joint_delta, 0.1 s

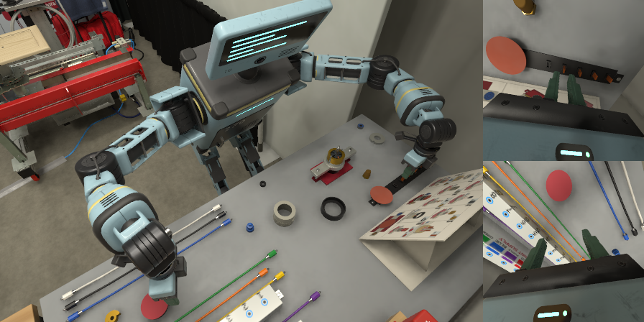R joints 147 62 -103 74 -81 103 -53, 536 -503 182, 0 0 -100, -90 44 0, 70. L joints 129 42 -99 69 97 -89 26, 626 339 58, 0 0 -100, 1 100 0, 17. Torso joints 357. Base. Camera 818 -472 884, -54 34 -77, 57 82 -4

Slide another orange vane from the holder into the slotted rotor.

L497500500501498504501500 B500500500
